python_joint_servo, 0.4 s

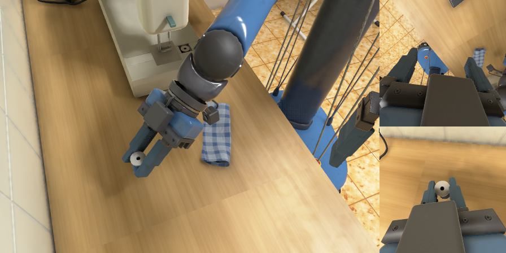R joints 2 13 79 -25 -47 33, 671 -300 75, 69 -33 -64, -43 -90 0, 26. L joints -20 47 68 0 -115 20, 639 11 249, 0 0 -100, 0 -100 0, 94. Torso joints 785. Camera 862 -135 535, -53 -21 -82, -40 92 3
right.servo_j([0.028, 0.228, 1.379, -0.431, -0.824, 0.578])
right.gripper.move(0.026)
left.servo_j([-0.351, 0.828, 1.182, 0.000, -2.009, 0.352])
left.gripper.move(0.094)
torso.move(0.785)

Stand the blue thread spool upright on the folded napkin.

right.servo_j([-0.094, -0.002, 1.662, -0.510, -0.927, 0.688])
right.gripper.move(0.023)
left.servo_j([-0.352, 0.826, 1.185, 0.000, -2.010, 0.352])
